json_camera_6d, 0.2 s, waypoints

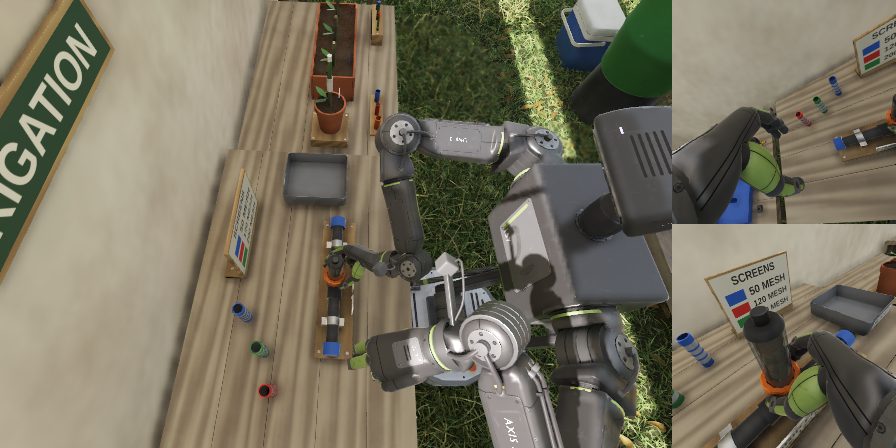R -1 133 915, -62 62 48, -49 -78 37, 52, tips 15 14 124, 24 80 125, 7 81 124, -10 41 57, -21 41 52. L 81 219 584, -1 44 90, 98 -15 9, 68, tips 15 -6 125, 24 -88 126, 7 -88 125, -10 -40 66, -22 -39 59. Base. Camera 983, 1 -44 -90
{"right": {"position": [-0.001, 0.133, 0.915], "rotation": [-0.610, 0.006, -0.792, -0.494, -0.785, 0.374], "gripper": 0.052, "thumb": [0.015, 0.014, 0.124], "index": [0.024, 0.080, 0.125], "middle": [0.007, 0.081, 0.124], "ring": [-0.010, 0.041, 0.057], "little": [-0.021, 0.041, 0.052]}, "left": {"position": [0.081, 0.219, 0.584], "rotation": [-0.175, -0.886, 0.430, 0.984, -0.152, 0.088], "gripper": 0.068, "thumb": [0.015, -0.006, 0.125], "index": [0.024, -0.088, 0.126], "middle": [0.007, -0.088, 0.125], "ring": [-0.010, -0.040, 0.066], "little": [-0.022, -0.039, 0.059]}, "base": [0.000, 0.000, 0.000]}

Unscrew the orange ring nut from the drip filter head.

{"right": {"position": [-0.004, 0.133, 0.915], "rotation": [-0.407, 0.211, -0.889, -0.812, -0.529, 0.246], "gripper": 0.037, "thumb": [0.017, 0.039, 0.119], "index": [0.023, 0.067, 0.123], "middle": [0.006, 0.069, 0.122], "ring": [-0.011, 0.042, 0.057], "little": [-0.021, 0.041, 0.052]}, "left": {"position": [0.081, 0.218, 0.583], "rotation": [-0.175, -0.886, 0.430, 0.984, -0.152, 0.087], "gripper": 0.068, "thumb": [0.015, -0.005, 0.125], "index": [0.024, -0.089, 0.126], "middle": [0.007, -0.088, 0.125], "ring": [-0.010, -0.040, 0.067], "little": [-0.021, -0.040, 0.059]}, "base": [0.000, 0.000, 0.000]}
